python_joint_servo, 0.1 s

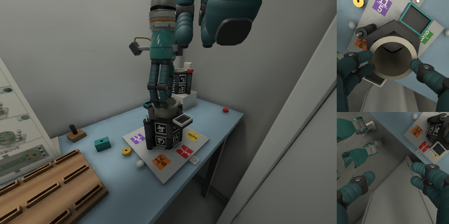R joints 105 51 -62 130 111 -94 120, 277 -67 290, -1 -1 -100, 96 -28 0, 53, tips 0 -35 145, 12 35 147, -12 34 146. L joints 102 17 -80 68 -85 84 41, 477 -84 156, -1 -1 -100, 87 -50 -1, 54, tips 0 34 145, 12 -37 146, -12 -37 147. Torso joints 476. Base. Head -14 30. Camera 196 -22 274, 84 -21 -50, -24 -97 0
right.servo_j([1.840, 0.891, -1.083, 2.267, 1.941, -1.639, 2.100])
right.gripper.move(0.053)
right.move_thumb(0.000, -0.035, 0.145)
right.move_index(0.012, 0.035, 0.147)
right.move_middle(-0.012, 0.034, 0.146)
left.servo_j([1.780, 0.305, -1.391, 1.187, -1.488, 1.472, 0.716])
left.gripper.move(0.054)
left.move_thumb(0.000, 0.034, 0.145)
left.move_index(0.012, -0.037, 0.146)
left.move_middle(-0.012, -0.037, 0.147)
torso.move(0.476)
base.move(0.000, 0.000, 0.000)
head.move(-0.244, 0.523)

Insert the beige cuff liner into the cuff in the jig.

right.move_middle(-0.012, 0.035, 0.147)
left.servo_j([1.772, 0.303, -1.396, 1.187, -1.494, 1.465, 0.716])
left.gripper.move(0.039)
left.move_thumb(0.000, 0.017, 0.141)
left.move_index(0.012, -0.027, 0.145)
left.move_middle(-0.012, -0.022, 0.144)
head.move(-0.246, 0.523)
